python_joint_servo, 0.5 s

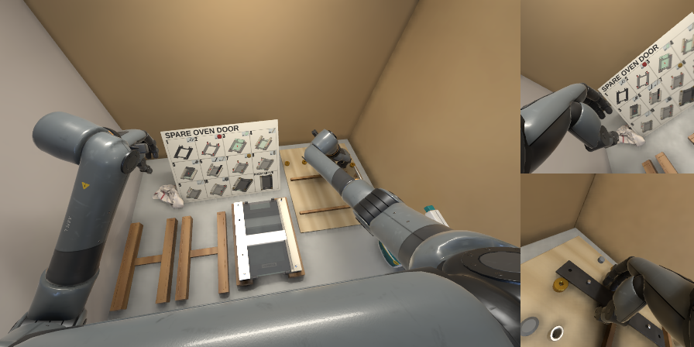R joints 33 22 -28 43 -1 -76 108, 614 -420 4, 0 0 -100, 6 -100 0, 44, tips 17 16 124, 26 77 124, 6 77 125, -13 40 63. L joints 7 31 -10 135 20 -97 29, 499 242 294, 0 0 -100, -100 1 0, 35, tips 17 -21 123, 26 -72 125, 6 -73 125, -13 -40 66. Torso joints 807. Base. Camera 121 -10 720, 57 -8 -82, -14 -99 0
right.servo_j([0.574, 0.392, -0.481, 0.755, -0.016, -1.330, 1.877])
right.gripper.move(0.044)
right.move_thumb(0.017, 0.016, 0.124)
right.move_index(0.026, 0.077, 0.124)
right.move_middle(0.006, 0.077, 0.125)
right.move_ring(-0.013, 0.040, 0.063)
left.servo_j([0.130, 0.534, -0.170, 2.350, 0.343, -1.699, 0.508])
left.gripper.move(0.035)
left.move_thumb(0.017, -0.021, 0.123)
left.move_index(0.026, -0.072, 0.125)
left.move_middle(0.006, -0.073, 0.125)
left.move_ring(-0.013, -0.040, 0.066)
torso.move(0.807)
base.move(0.000, 0.000, 0.000)

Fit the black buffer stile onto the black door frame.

right.servo_j([0.544, 0.414, -0.453, 0.854, -0.022, -1.397, 1.859])
right.gripper.move(0.045)
right.move_middle(0.006, 0.078, 0.125)
right.move_ring(-0.013, 0.040, 0.066)
left.servo_j([0.129, 0.534, -0.170, 2.351, 0.343, -1.700, 0.508])
left.move_index(0.026, -0.073, 0.124)
left.move_middle(0.006, -0.073, 0.124)
